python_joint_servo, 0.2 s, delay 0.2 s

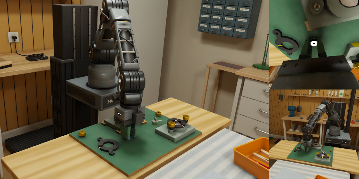R joints 30 40 92 0 48 -26, 497 -250 31, 0 0 -100, 7 100 0, 19. Torso joints 478. Base. Camera 1050 -854 482, -63 70 -33, 73 68 6
arm.servo_j([0.519, 0.703, 1.601, -0.001, 0.838, -0.452])
arm.gripper.move(0.019)
torso.move(0.478)
base.move(0.000, 0.000, 0.000)

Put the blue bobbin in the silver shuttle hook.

arm.servo_j([0.517, 0.653, 1.633, -0.001, 0.856, -0.450])
arm.gripper.move(0.018)
